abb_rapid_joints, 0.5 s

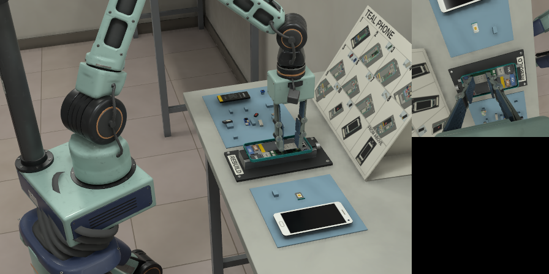R joints -11 26 -44 110 23 53 70, 437 -186 65, 1 0 -100, -91 41 -1, 33. Torso joints 303. Base. Camera -418 -1050 862, 48 69 -54, 80 -60 -5
MoveAbsJ [-11.3,25.5,-44.4,109.9,22.7,52.9,70.3], vmax, fine, tool0;
g_MoveTo 33.2;
Set_torso [302.5];
Set_base [0.0,0.0,0.0];

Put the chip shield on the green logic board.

MoveAbsJ [-11.0,26.1,-44.0,109.9,23.0,52.5,70.1], vmax, fine, tool0;
g_MoveTo 30.0;
Set_base [0.1,-0.1,0.0];
